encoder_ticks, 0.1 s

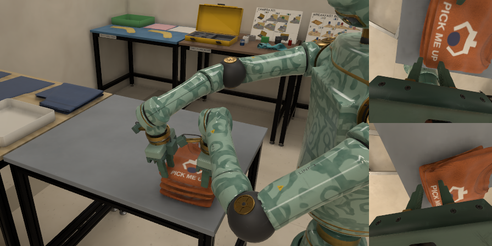R joints 88 -6 -101 43 128 -112 -78, 535 -21 103, -16 -19 -97, -25 -94 22, 36. L joints 63 20 -72 107 96 -111 101, 412 9 103, 6 -19 -98, -25 -95 18, 35. Torso joints 340. Base. Camera 400 801 686, 9 -89 -45, -99 -12 3
3052,1975,902,2536,3503,779,1158,36,2761,2276,1228,3267,3135,782,3192,35,340,0,0,2048

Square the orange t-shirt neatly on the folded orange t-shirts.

3044,1972,902,2529,3495,786,1152,36,2752,2274,1226,3260,3121,790,3183,35,340,0,0,2048
